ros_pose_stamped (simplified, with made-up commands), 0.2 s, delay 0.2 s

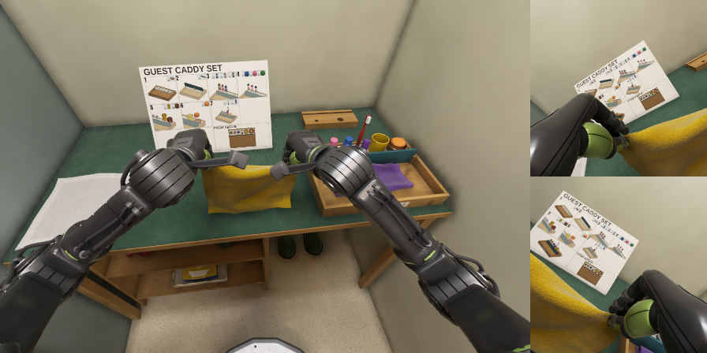R 522 -57 187, 35 21 -91, 91 16 39, 1, tips 15 35 125, 20 51 126, 4 51 126, -13 46 122, -28 49 109. L 485 129 221, 38 -6 -92, -91 -17 -37, 1, tips 16 -38 126, 22 -54 127, 4 -53 126, -13 -47 122, -27 -49 109. Base. Head 0 48. Camera 102 0 600, 67 0 -75, 0 -100 0
right_pose: {position: {x: 0.5221, y: -0.0566, z: 0.1869}, orientation: {x: 0.617, y: 0.759, z: 0.196, w: 0.074}}
right_gripper: {position: 0.0007}
right_thumb: {thumb_x: 0.0149, thumb_y: 0.0353, thumb_z: 0.1254}
right_index: {index_x: 0.0204, index_y: 0.0512, index_z: 0.1258}
right_middle: {middle_x: 0.0037, middle_y: 0.0508, middle_z: 0.1265}
right_ring: {ring_x: -0.0125, ring_y: 0.0465, ring_z: 0.1218}
right_little: {little_x: -0.0278, little_y: 0.0493, little_z: 0.1092}
left_pose: {position: {x: 0.4853, y: 0.1287, z: 0.2208}, orientation: {x: -0.747, y: 0.635, z: -0.168, w: 0.103}}
left_gripper: {position: 0.0008}
left_thumb: {thumb_x: 0.0157, thumb_y: -0.0378, thumb_z: 0.1257}
left_index: {index_x: 0.0223, index_y: -0.0540, index_z: 0.1267}
left_middle: {middle_x: 0.0044, middle_y: -0.0532, middle_z: 0.1262}
left_ring: {ring_x: -0.0125, ring_y: -0.0471, ring_z: 0.1219}
left_little: {little_x: -0.0272, little_y: -0.0487, little_z: 0.1095}
base: {forward: 0.0000, left: 0.0000, turn_left: 0.000}
head: {pan: -0.001, tilt: 0.839}

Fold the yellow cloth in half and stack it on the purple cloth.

right_pose: {position: {x: 0.5462, y: -0.0544, z: 0.1695}, orientation: {x: 0.622, y: 0.758, z: 0.183, w: 0.066}}
right_gripper: {position: 0.0000}
right_thumb: {thumb_x: 0.0172, thumb_y: 0.0596, thumb_z: 0.1165}
right_index: {index_x: 0.0195, index_y: 0.0368, index_z: 0.1201}
right_middle: {middle_x: 0.0041, middle_y: 0.0423, middle_z: 0.1223}
right_ring: {ring_x: -0.0125, ring_y: 0.0464, ring_z: 0.1218}
right_little: {little_x: -0.0278, little_y: 0.0498, little_z: 0.1092}
left_pose: {position: {x: 0.5154, y: 0.1319, z: 0.1996}, orientation: {x: -0.745, y: 0.641, z: -0.161, w: 0.089}}
left_gripper: {position: 0.0000}
left_thumb: {thumb_x: 0.0172, thumb_y: -0.0633, thumb_z: 0.1157}
left_index: {index_x: 0.0199, index_y: -0.0380, index_z: 0.1207}
left_middle: {middle_x: 0.0044, middle_y: -0.0457, middle_z: 0.1225}
left_ring: {ring_x: -0.0125, ring_y: -0.0477, ring_z: 0.1218}
left_little: {little_x: -0.0271, little_y: -0.0487, little_z: 0.1095}
base: {forward: -0.0001, left: -0.0002, turn_left: 0.000}
